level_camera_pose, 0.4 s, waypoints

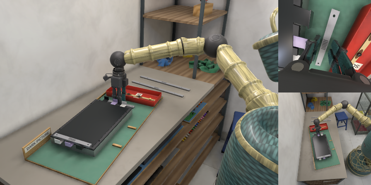R -99 699 1272, 0 100 -1, 40 1 91, 34. Camera 741, 1 46 89, 100 -1 0
R475675568500600499540501591034

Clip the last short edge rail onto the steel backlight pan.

R475678568
